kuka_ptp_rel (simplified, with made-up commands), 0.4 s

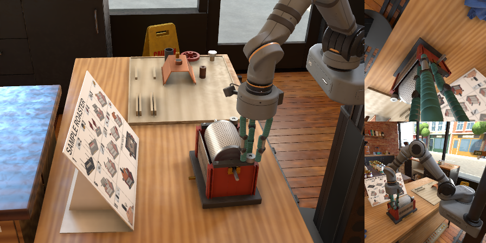R joints -60 25 35 103 -13 50 -150, 445 350 165, 0 -1 -100, 13 99 -1, 29. Torso joints 873. Base. Camera 741 1271 877, -10 -83 -54, -99 11 2

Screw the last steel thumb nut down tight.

PTP_REL {A1 0.05, A2 -0.03, A3 -0.02, A4 0.01, A5 0.02, A6 -0.01, A7 -0.14}
GRIP(15.2)
